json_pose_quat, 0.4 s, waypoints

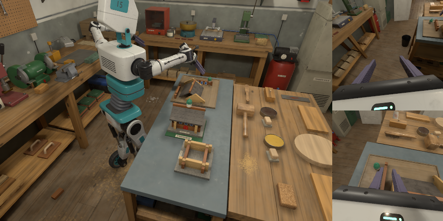R 655 -237 127, 35 -58 -74, -85 -52 0, 32. L 594 470 206, 65 -44 -62, -57 -82 0, 89. Base. Camera -677 -1167 881, 56 58 -59, 72 -69 1
{"right": {"position": [0.655, -0.237, 0.127], "rotation": [0.179, 0.814, -0.454, 0.316], "gripper": 0.032}, "left": {"position": [0.594, 0.470, 0.206], "rotation": [0.128, 0.860, -0.268, 0.415], "gripper": 0.089}, "base": [0.000, 0.000, 0.000]}

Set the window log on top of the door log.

{"right": {"position": [0.659, -0.228, 0.083], "rotation": [0.178, 0.809, -0.467, 0.310]}, "left": {"rotation": [0.129, 0.860, -0.268, 0.415]}}
